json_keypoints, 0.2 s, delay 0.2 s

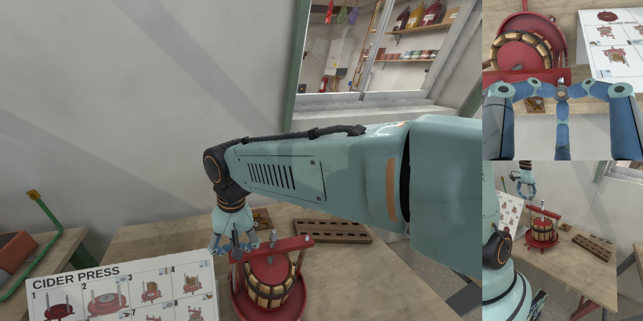R 328 165 287, 1 0 -100, 53 85 0, 20, tips 0 -19 132, 15 8 132, -15 9 132. Base. Camera 66 193 693, 85 -16 -50, -18 -98 0
{"arm": {"points": [327.4, 165.4, 406.8, 318.1, 148.0, 286.8, 338.9, 181.7, 286.8], "thumb": [0.0, -19.3, 132.1], "index": [14.9, 7.9, 131.8], "middle": [-14.9, 8.5, 132.1]}, "base": [0.0, 0.0, 0.000]}

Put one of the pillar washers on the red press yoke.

{"arm": {"points": [325.6, 165.8, 402.8, 320.0, 154.7, 282.8, 333.1, 175.8, 282.8], "thumb": [0.0, -17.5, 130.6], "index": [11.6, 5.5, 129.8], "middle": [-10.4, 5.9, 130.1]}, "base": [-0.1, 0.2, 0.000]}
